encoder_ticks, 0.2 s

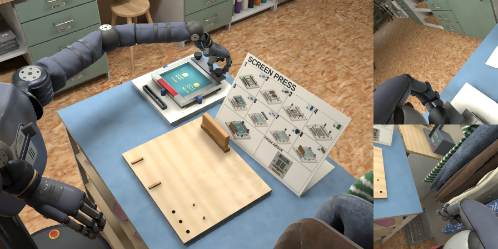R joints 121 59 -67 132 -80 105 -106, 361 -200 1199, 0 0 -100, 100 0 0, 96, tips 15 -12 123, 21 106 124, 4 106 125, -13 107 122, -28 104 102. L joints 84 69 -84 53 80 -53 12, 600 660 945, -1 0 -100, -90 -43 0, 30, tips 16 -25 124, 24 -69 125, 6 -69 125, -10 -40 65, -21 -39 59. Torso joints 661. Base. Camera 659 -585 1933, -10 68 -72, 99 15 0
3427,2714,1283,3546,1135,3245,841,96,15,-12,123,21,106,124,4,106,125,-13,107,122,-28,104,102,3000,2829,1094,2652,2961,1446,2189,30,16,-25,124,24,-69,125,6,-69,125,-10,-40,65,-21,-39,59,661,0,0,2048

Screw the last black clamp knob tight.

3427,2714,1283,3546,1135,3245,840,96,15,-12,123,21,106,124,4,106,125,-13,107,122,-28,104,102,2968,2798,1171,2527,3156,1419,1798,14,16,-40,120,23,-61,124,6,-62,123,-10,-40,62,-20,-39,57,661,0,0,2048
